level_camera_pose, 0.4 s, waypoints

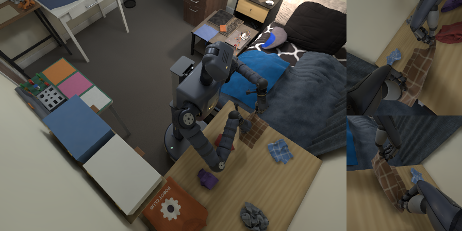R 451 1221 492, 0 100 0, 99 0 -14, 0, tips 14 43 125, 22 49 125, 6 50 127, -13 47 122, -27 49 109. L 575 1220 626, 0 100 4, -29 -4 96, 0, tips 15 -55 118, 22 -58 126, 3 -51 124, -12 -48 121, -28 -50 109. Base. Camera 1310, -3 90 44, 100 3 0
R613805373500600500599500486000t500500500i500500500m500500500r500500500l500500500 L644805407500600504471496596000t500500500i500500500m500500500r500500500l500500500 B500500500

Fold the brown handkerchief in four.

R617809367498600500598502482000t506538481i497481490m499487493 L649809400499600504471496596000t504486491i497521491m501506496
